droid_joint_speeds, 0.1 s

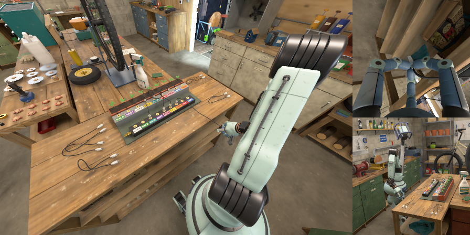R joints 73 36 134 -83 -39 10, 199 -336 831, 55 -1 -84, 84 5 55, 7, tips 0 -11 131, 11 6 133, -10 6 133. Torso joints 267. Base. Camera 34 165 1510, 50 -37 -78, -60 -80 0

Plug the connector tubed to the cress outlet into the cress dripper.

[-0.08, -0.19, 0.05, 0.14, 0.15, -0.17, 1.00, 0.000, 0.000, 0.000, 0.000, 0.000, 0.000, 0.000, 0.000, 0.000, 0.000, 0.000, 0.000, 0.00]
